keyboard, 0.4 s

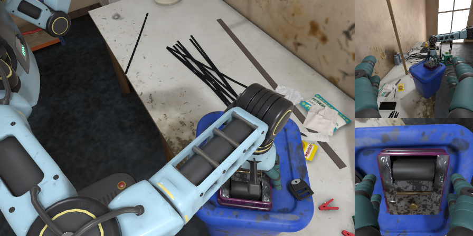R 104 549 264, 0 100 1, -99 0 15, 112, tips 19 -66 132, 19 65 132, -19 65 131, -19 -65 131. L -188 230 754, 72 7 -69, -70 12 -71, 112, tips 19 66 131, 19 -66 131, -19 -66 131, -19 66 131. Camera 886, -7 79 62, 100 8 0

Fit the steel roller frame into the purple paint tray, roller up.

R> r15 ring 0 -1 0
